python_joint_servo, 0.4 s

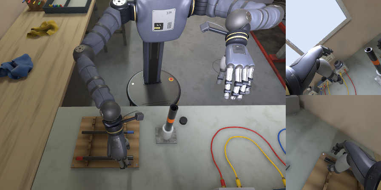R joints 81 37 -82 61 69 -52 40, 745 -268 834, 2 18 -98, 99 -14 0, 45, tips 15 17 125, 23 76 126, 6 77 125, -9 40 66, -21 39 59. L joints 102 37 -79 100 52 -60 53, 653 74 1111, 47 -16 -87, -82 28 -50, 96, tips 15 12 123, 21 -106 124, 4 -106 125, -13 -107 122, -28 -104 102. Torso joints 578. Base. Camera 927 -221 1530, -56 7 -83, 14 99 -1
right.servo_j([1.406, 0.646, -1.435, 1.061, 1.198, -0.910, 0.693])
right.gripper.move(0.045)
right.move_thumb(0.015, 0.017, 0.125)
right.move_index(0.023, 0.076, 0.126)
right.move_middle(0.006, 0.077, 0.125)
right.move_ring(-0.009, 0.040, 0.066)
right.move_little(-0.021, 0.039, 0.059)
left.servo_j([1.772, 0.654, -1.374, 1.742, 0.916, -1.043, 0.928])
left.gripper.move(0.096)
left.move_thumb(0.015, 0.012, 0.123)
left.move_index(0.021, -0.106, 0.124)
left.move_middle(0.004, -0.106, 0.125)
left.move_ring(-0.013, -0.107, 0.122)
left.move_little(-0.028, -0.104, 0.102)
torso.move(0.578)
base.move(0.000, 0.000, 0.000)

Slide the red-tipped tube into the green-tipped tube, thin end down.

right.servo_j([1.383, 0.641, -1.434, 1.050, 1.189, -0.886, 0.693])
right.gripper.move(0.034)
right.move_thumb(0.015, 0.023, 0.125)
right.move_index(0.023, 0.071, 0.126)
right.move_middle(0.006, 0.072, 0.125)
left.servo_j([1.772, 0.653, -1.374, 1.741, 0.916, -1.043, 0.928])
